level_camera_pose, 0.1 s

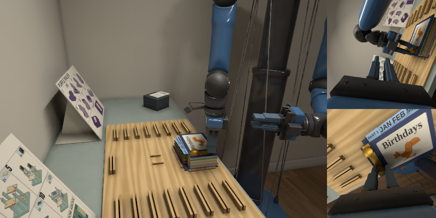R 172 403 684, 0 100 0, 16 0 99, 24. L 292 280 635, -100 -4 8, -3 99 13, 16. Base. Camera 489, 0 36 93, 100 -1 0
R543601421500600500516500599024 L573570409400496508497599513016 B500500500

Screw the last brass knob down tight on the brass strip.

R543601421500600499562500579000
